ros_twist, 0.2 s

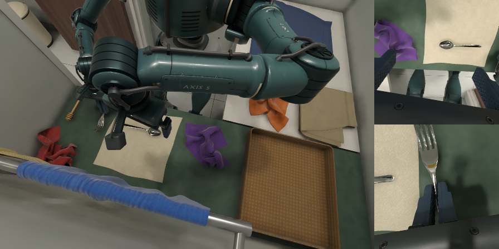R 414 -205 830, 37 10 -92, 26 -97 -1, 7. L 472 93 1127, 0 0 -100, 0 -100 0, 110. Base. Camera 577 235 1530, -34 -11 -93, -41 91 5

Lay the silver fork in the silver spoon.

right_twist: {linear: {x: 0.000, y: 0.035, z: 0.052}, angular: {x: 0.00, y: 0.00, z: 0.46}}
right_gripper: {position: 0.000}
left_twist: {linear: {x: 0.000, y: 0.000, z: 0.000}, angular: {x: 0.00, y: 0.00, z: 0.00}}
left_gripper: {position: 0.110}
cmd_vel: {linear: {x: 0.000, y: 0.000}, angular: {z: 0.00}}
